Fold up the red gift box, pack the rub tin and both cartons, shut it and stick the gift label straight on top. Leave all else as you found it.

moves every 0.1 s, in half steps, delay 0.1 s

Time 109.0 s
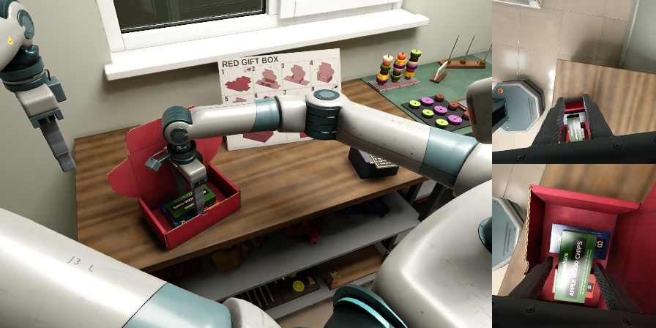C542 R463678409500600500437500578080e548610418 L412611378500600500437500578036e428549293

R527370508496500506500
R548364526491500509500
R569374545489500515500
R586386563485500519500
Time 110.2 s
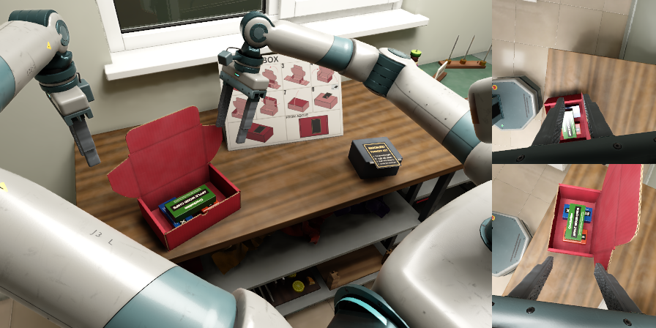C542 R491635435473594479438500578080e591597443 L419621393500600499437501578036e430552308

R471500590493500510500
R476502546
hold
hold
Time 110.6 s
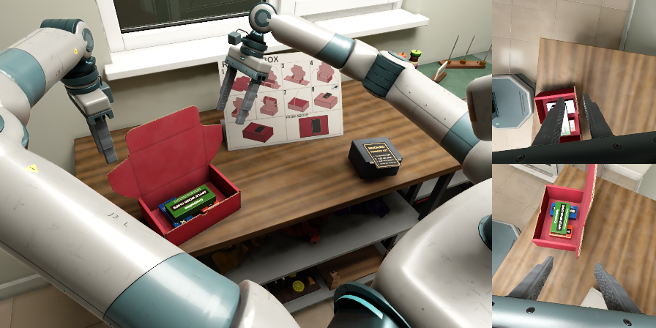C542 R489634452466590472437501578080e589598443 L422626400500600500437500578036e431554314

hold
hold
hold
hold
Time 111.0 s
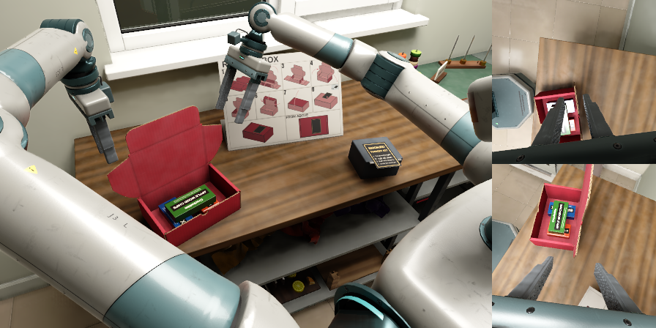C542 R489634453465590472438500578080e589598442 L422626400500600500437500578036e431555314

R500496498
R498498498 L504496500
hold
R500498498
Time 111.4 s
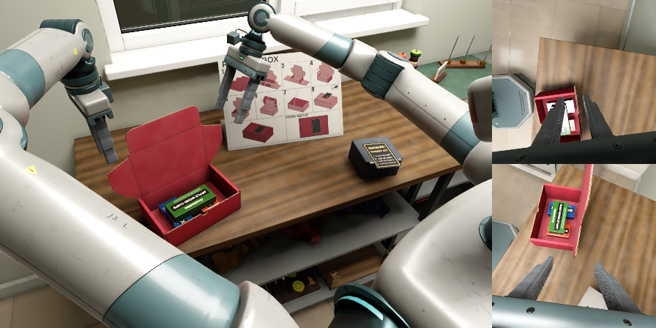C542 R488634453465590473438500578080e588598442 L422626400500600500437500578036e431555314

hold
hold
R491526487500500500460 L500530498
R480556478498500500460 L500564498498502500500
R468584470498500498460 L498594498e491542519
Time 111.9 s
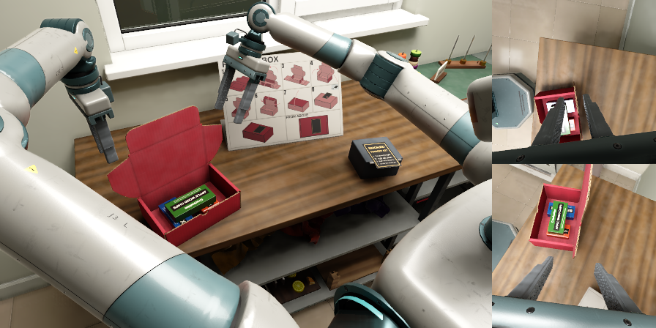C542 R488634452465590473438500578080e588598442 L422626400500600500437500578036e431555315

R464590469498500498486e469542488 L496600500
R474566476498500498500e475532488 L498574500
R487536485 L500540498500500500500
L504512498
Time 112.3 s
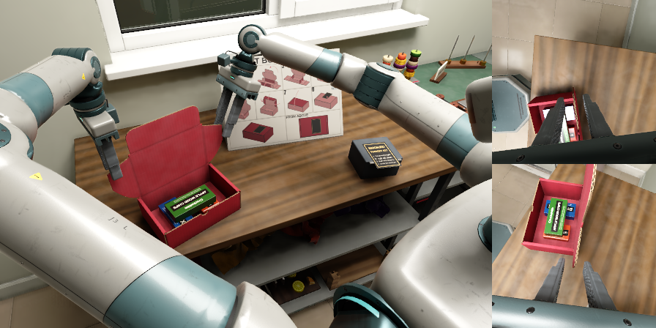C542 R482647448467590472438502578036e584605441 L421641400501600499438501579036e430560316

hold
hold
hold
hold
